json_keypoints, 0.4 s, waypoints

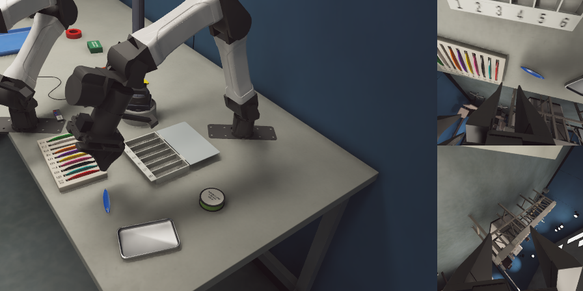R 287 -305 937, 83 6 -55, 34 73 60, 75. L 294 -55 873, 14 -43 -89, 87 49 -10, 30. Camera 970 96 1456, -78 12 -61, 8 99 10
{"right": {"points": [187.2, -311.8, 1003.3, 270.9, -339.5, 909.0, 303.5, -270.5, 965.6]}, "left": {"points": [277.3, -3.1, 980.0, 315.3, -42.8, 870.4, 271.9, -67.2, 875.6]}}

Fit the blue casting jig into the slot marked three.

{"left": {"points": [262.5, -21.8, 977.7, 306.1, -30.1, 863.5, 274.8, -69.0, 865.2]}}
